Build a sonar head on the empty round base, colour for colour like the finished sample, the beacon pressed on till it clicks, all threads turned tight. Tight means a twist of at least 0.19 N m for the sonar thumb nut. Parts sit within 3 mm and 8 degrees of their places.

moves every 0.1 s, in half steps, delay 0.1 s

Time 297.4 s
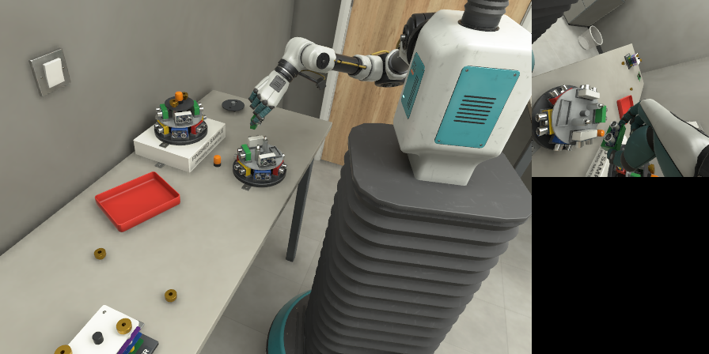C539 R504642498452586514471499404028t515517624i515575625m506545563r490542556l478542551e605614536

B494486496
B496489496
B497492497
B498495499
hold
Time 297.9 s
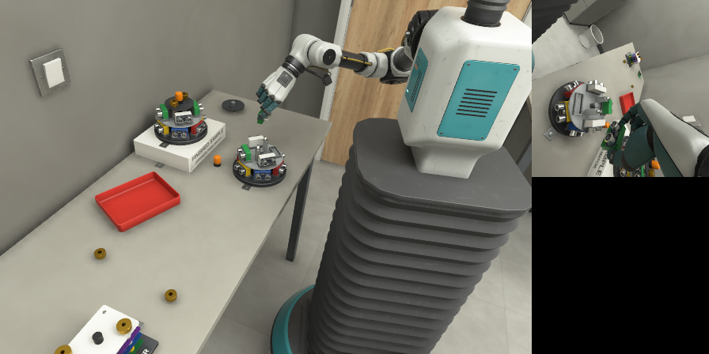C539 R508642505452586514470499405028t515517624i515575625m506545563r490542556l478542551e610614543

hold
R497496497
R493490498500492500500
R491484498500482500500
R493482496500470500500
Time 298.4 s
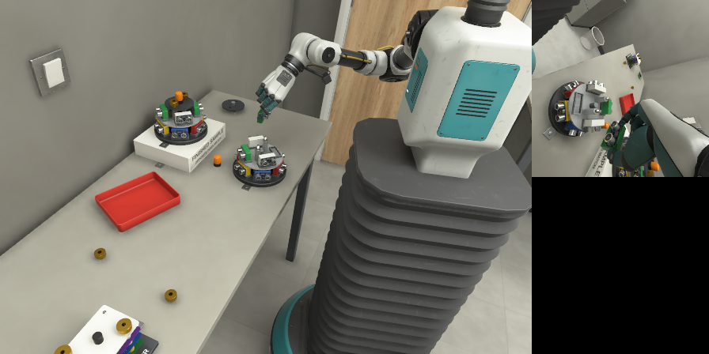C539 R508641505451586513474499404028t515517624i515575625m506545563r490542556l478542551e610613544

R498484490500460500500
R511496477500448500500
R526512463500442500500
R543532450500444500500
R551546448502450500500
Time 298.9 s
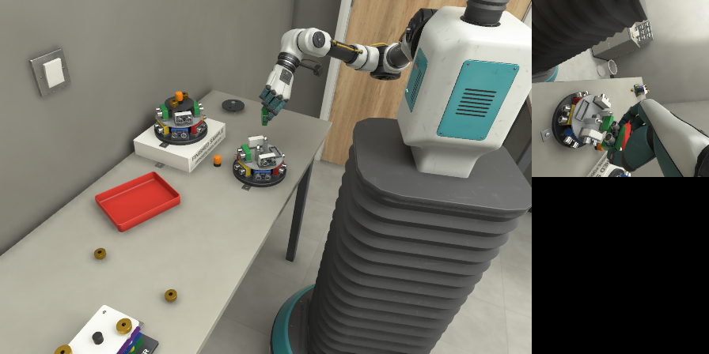C539 R511641500450586492515500401028t515517624i515575625m506545563r490542556l478542551e604612545

R545556456502464500500
R532558470500476500500
R519552483500488498500
R507540494
R500522498
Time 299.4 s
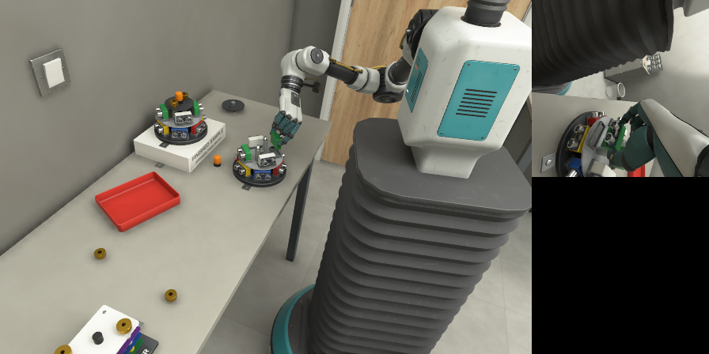C539 R520655491453586480538500408028t515517624i515575625m506545563r490542556l478542551e606626534

hold
hold
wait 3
R500496498
R502496500
hold
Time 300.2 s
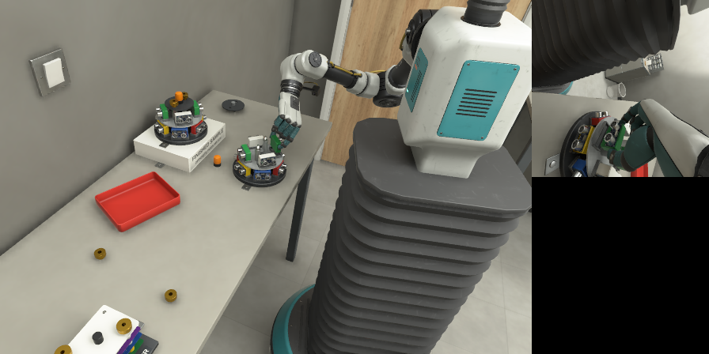C539 R520657491454587481538500408028t515517624i515575625m506545563r490542556l478542551e606628531

hold
hold
R495500495503500485500
R492502494503502470500
R490502492503502468500
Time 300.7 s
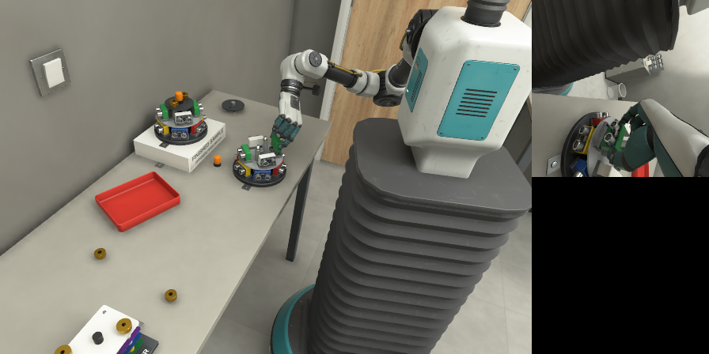C539 R520657492457588481538499408028t515517624i515575625m506545563r490542556l478542551e605629530

R491504496504500474500
R495504497502500483500
R498502499
R496500501
R494500501501500504500
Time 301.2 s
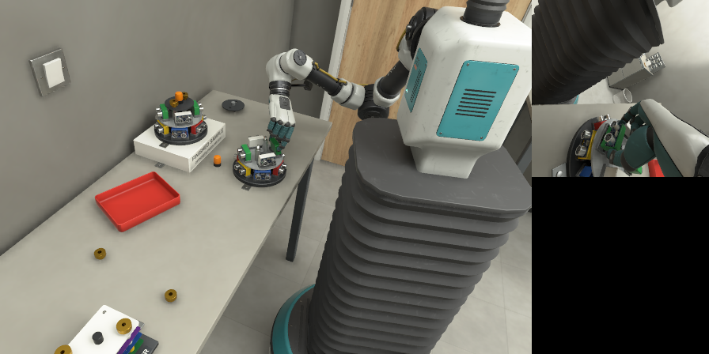C539 R519659491474595483537493407028t515517624i515575625m506545563r490542556l478542551e594636520

R500502500499500515500
R508504498500500525500
R514506499498500527500
R512508497497500523500
R508510498498498517500
